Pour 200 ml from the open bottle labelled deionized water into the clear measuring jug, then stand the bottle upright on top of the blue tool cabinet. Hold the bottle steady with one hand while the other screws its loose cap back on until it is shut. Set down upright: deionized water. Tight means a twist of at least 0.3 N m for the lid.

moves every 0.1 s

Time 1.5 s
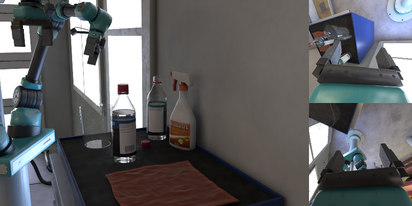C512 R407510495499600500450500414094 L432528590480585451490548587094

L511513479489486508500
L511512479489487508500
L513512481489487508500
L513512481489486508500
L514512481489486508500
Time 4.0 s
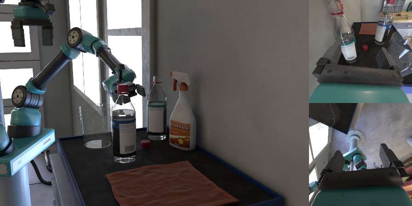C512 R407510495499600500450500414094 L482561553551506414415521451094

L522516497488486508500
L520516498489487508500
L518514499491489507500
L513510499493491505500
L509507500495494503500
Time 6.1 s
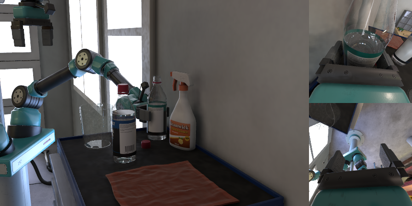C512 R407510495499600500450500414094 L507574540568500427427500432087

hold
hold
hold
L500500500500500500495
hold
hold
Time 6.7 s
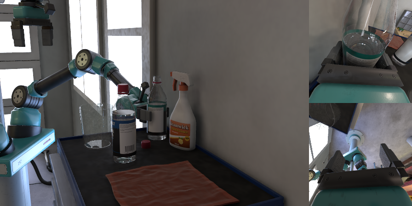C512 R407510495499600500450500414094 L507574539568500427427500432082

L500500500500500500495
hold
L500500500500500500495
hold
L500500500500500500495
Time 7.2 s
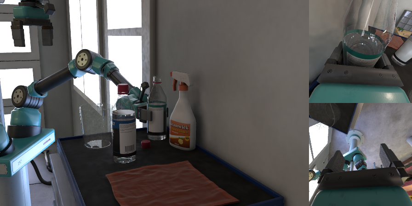C512 R407510495499600500450500414094 L507574539568500427427500432073

hold
L500500500500500500495
hold
hold
L500500501500500500495
hold
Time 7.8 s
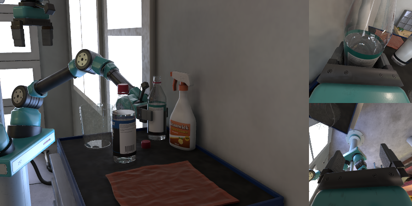C512 R407510495499600500450500414094 L507574539568500427427500432069

L501500500500500500505
hold
L500500500500500500505
L500498500
L500494500
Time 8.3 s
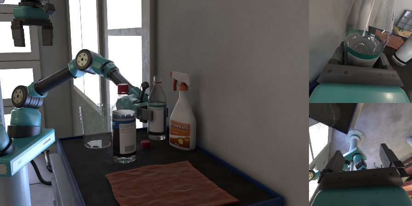C512 R407510495499600500450500414094 L507574539568500427427500432068

L499488500500500499500
L497482500501500497500
L494481500504501495500
L491483500507502491500
L489486500509502488500
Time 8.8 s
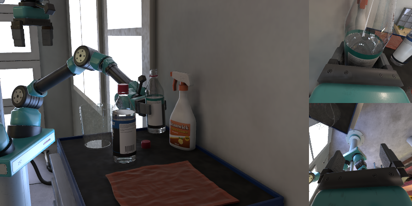C512 R407510495499600500450500414094 L505567539567499426426510433068

L487492500510502487500
L485495500511503485500
L485496500511503485500
L485496500511503485500
L485495501511503485500
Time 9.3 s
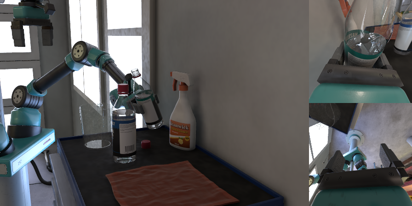C512 R407510494499600500450500414094 L497564539563497422430543442068

L485496501512503485500
L485497500512503485500
L485496499512503485500
L485495500511503485500
L485496500512503485500
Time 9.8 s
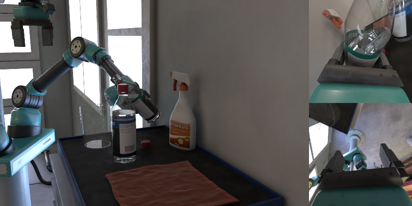C512 R407510495499600500450500414094 L489562540558498418444572459068

L487496501512503485500
L489496501511502486500
L494497501509502487500
L498497501507501490500
L500497502505500493500
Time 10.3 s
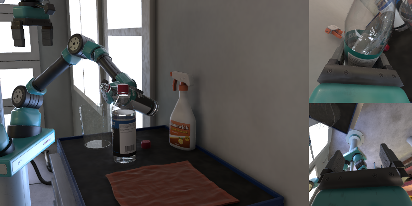C512 R407510495499600500450500414094 L484561540554500416462589475069

L500498501503500496500
hold
L501499500
hold
hold
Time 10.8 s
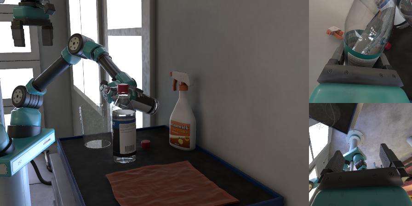C512 R407510495499600500450500414094 L484561540555500416466591478069

L500498501500500498500
L500498501501500497500
L501497501503500496500
L502496500504500494500
L502496501504500493500
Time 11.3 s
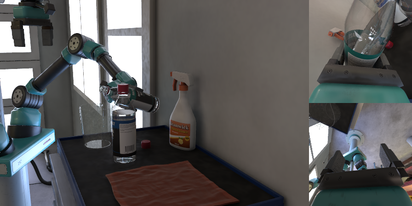C512 R407510495499600500450500414094 L485560541555500416471594481069

L502496501505500492500
L502495502505500492500
L501495501504500494500
L501496501503500495500
L501496500503500495500
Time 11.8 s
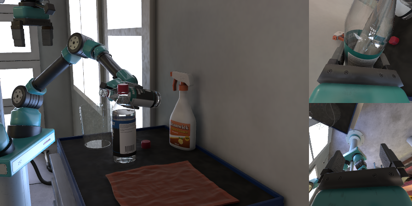C512 R407510495499600500450500414094 L486558541555500416483598489069

L501497500503500496500
L500496500502500496500
L500496500502500496500
L500497500502500497500
L500497500502500497500
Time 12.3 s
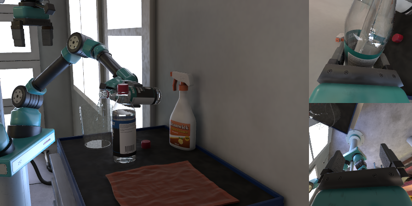C512 R407510495499600500450500414094 L486557541555500416490599493069

hold
L500498500501500498500
L500498500
L500497500501500498500
hold
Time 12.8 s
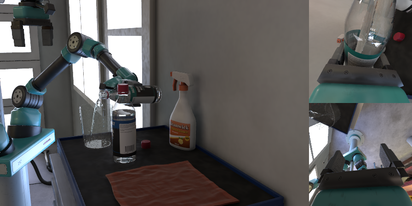C512 R407510495499600500450500414094 L486556541555500416493600495069

L500498500501500499500
L500498500501500498500
L500497500
L500498501501500499500
L500498501501500499500
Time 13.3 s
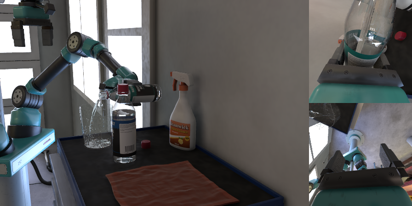C512 R407510495499600500450500414094 L486555541555500416496600497069

L500498500501500498500
hold
hold
hold
hold
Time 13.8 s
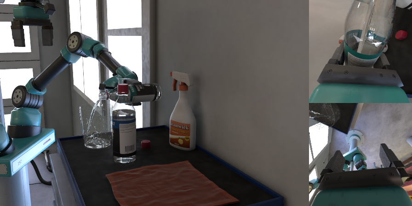C512 R407510495499600500450500414094 L486555541555500416497600498069

hold
hold
hold
hold
hold
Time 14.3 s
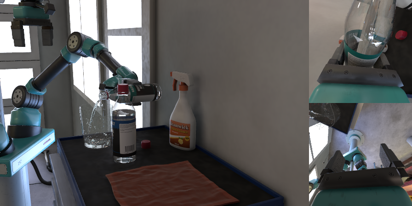C512 R407510495499600500450500414094 L486555541555500416497600498068

hold
hold
hold
hold
hold
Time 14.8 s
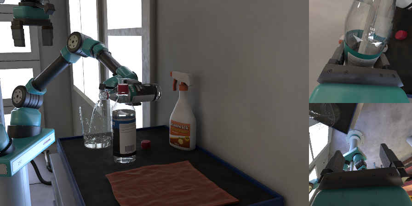C512 R407510495499600500450500414094 L486555541555500416497600498068

hold
hold
hold
L499498500
hold
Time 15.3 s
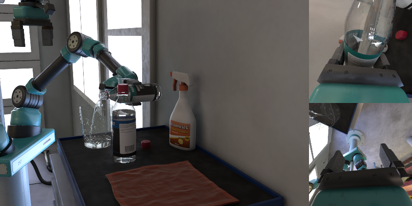C512 R407510495499600500450500414094 L486555541555500416497600498068

L500499500500500499500
hold
L500499500
hold
hold
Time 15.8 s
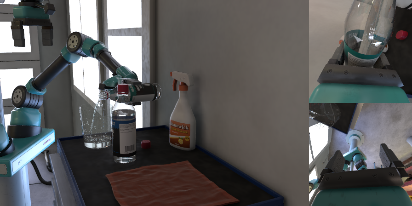C512 R407510495499600500450500414094 L486555541555500416498600498068

hold
hold
hold
hold
hold
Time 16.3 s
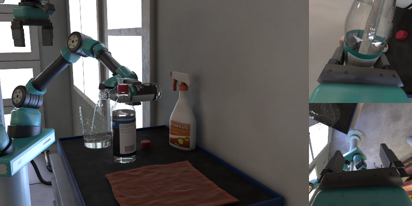C512 R407510495499600500450500414094 L486555541555500416498600498068

hold
hold
hold
hold
hold
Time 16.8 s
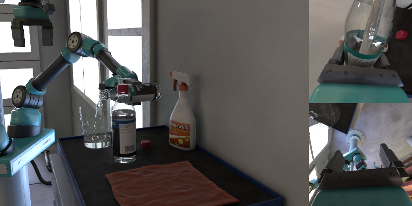C512 R407510495499600500450500414094 L486555541555500416498600498068

R500500500500490500462
R500500500500479500500
R500500500500467500500
R500500500500457500500
R500500500500453500500
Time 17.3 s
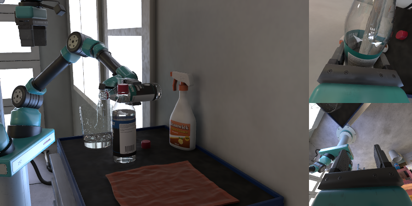C512 R407510495499600500495500400062 L486555541555500416498600498068

R500500500500454500500
R500500500500453500500
R500500500500452500500
R500500500500453500500
R500500500500453500500
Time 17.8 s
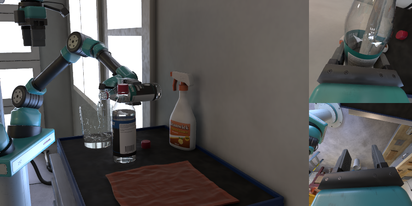C512 R407510494499600500573501432056 L486555541555500416498600498068

R500500500500452500500 L500501500499500502500
R500500500500452500500 L500503500498500504500
R500500500500453500500 L500505500495500507500
R501500500500455500500 L499507500493500510500
R506503502500471500500 L498509499491500513500
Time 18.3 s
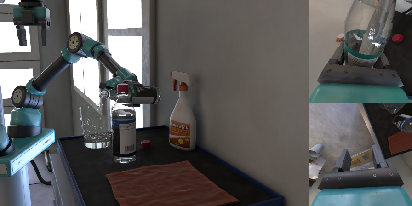C512 R408510494499600500599501513056 L486557541555500416487599491068

R514507504500487499500 L497509498490500515500
R527514507500491499500 L497508498490500516500
R537520509500489499500 L497506499490500516500
R544524511500487499500 L499505500489500516500
R545524512501487499500 L501504502489499515500
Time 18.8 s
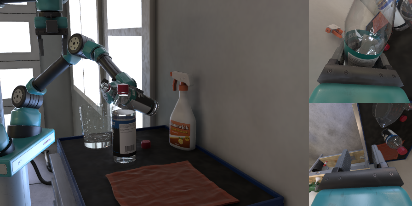C512 R423518498500600500593499536056 L484561541555500416459587473068

R545524512501487500500 L504504505489498514500
R545524511500487499500 L506504506489498514500
R546525511500487499500 L507504507489499515500
R545524511501487499500 L506503507489499515500
R546524512501487499500 L506504507489498515500
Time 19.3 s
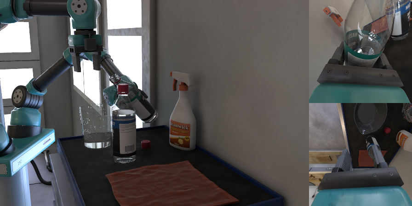C512 R448531504501600502581498558056 L487564544557499418438564455068

R545523512500487498500 L506504507489498515500
R546525512500486499500 L507505507489498515500
R545524511500487499500 L506504507489499515500
R545524511501487499500 L506504506489499515500
R545524512501487499500 L506504507489498515500
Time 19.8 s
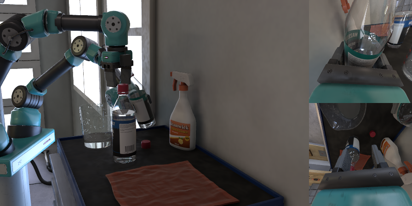C512 R473544510502600504564496577056 L491566548560498420425532443068

R544525511500487499500 L506506506490498514500
R540525510500488499500 L506506506490498513500
R534531508500490499500 L505509506491499512500
R522533506500494499500 L503510505493499510500
R511527503500497499500 L502511502496499506500
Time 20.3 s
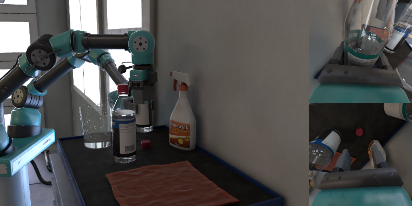C512 R492560515502600505548495588056 L493571551563500422422503437068

R504518501 L501511501498500503500
R501510500 L501508501499500501500
R499505500 L500504500
L500501500
hold
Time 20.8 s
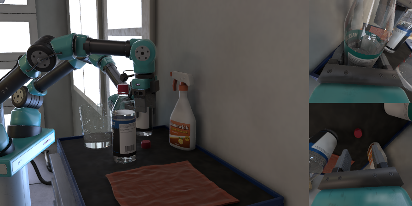C512 R493565515503600505547495588056 L494574551563500422422500437068

hold
R500506500500500500489
R499515499
R498529499
R498540499
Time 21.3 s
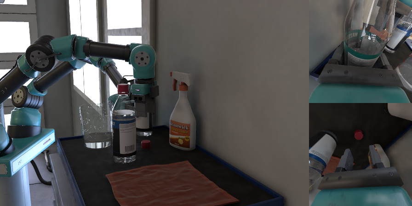C512 R492572515503600505547495588045 L494574551563500422422500437068

R499546499
R500546499
R500542500
R500535501
R500523500
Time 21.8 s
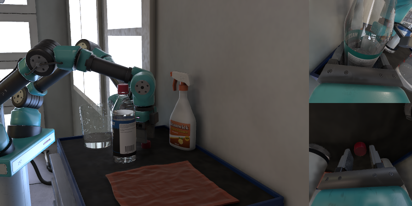C512 R492595515503600505547495588045 L494574551563500422422500437068

R500513499
R500506500
hold
hold
R500500500
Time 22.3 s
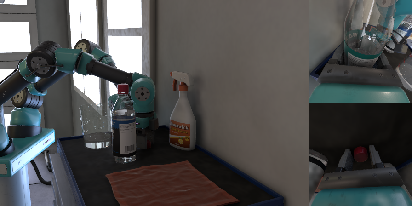C512 R492598515503600505547495588045 L494574551563500422422500437068

hold
hold
R501500500500500500492
R501499500
hold
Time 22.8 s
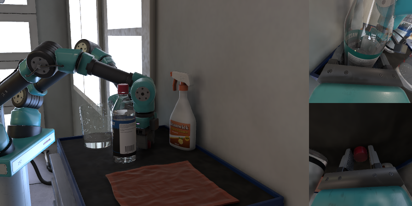C512 R492598515503600505547495588037 L494574551563500422422500437068

R501500501500500500492
hold
R500500500
hold
R500500500500500500492
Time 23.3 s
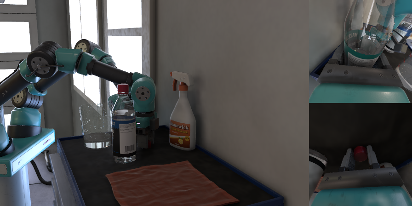C512 R492598515503600505547495588034 L494574551563500422422500437068

R500500500
hold
hold
R500495500
R500487500
